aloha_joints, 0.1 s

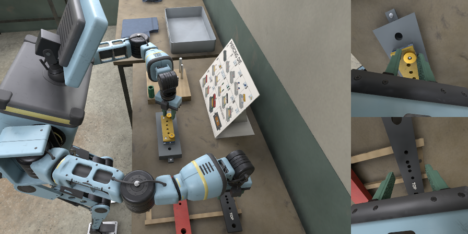R joints 116 30 -86 45 87 -90 -74, 677 -338 888, 0 0 -100, 100 0 0, 66. L joints 116 24 -87 99 88 -92 131, 494 72 899, 0 0 -100, 83 -55 0, 34. Torso joints 382. Base. Camera 446 -709 1757, 7 66 -75, 99 -11 -1
[2.021, 0.417, -1.522, 1.722, 1.529, -1.609, 2.288, 0.31, 2.023, 0.521, -1.510, 0.791, 1.514, -1.562, -1.299, 0.60, 0.382, 0.000, 0.000, 0.000]

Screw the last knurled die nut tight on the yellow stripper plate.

[2.016, 0.417, -1.515, 1.724, 1.523, -1.614, 1.871, 0.15, 2.023, 0.522, -1.510, 0.794, 1.514, -1.562, -1.297, 0.60, 0.382, 0.000, 0.000, 0.000]
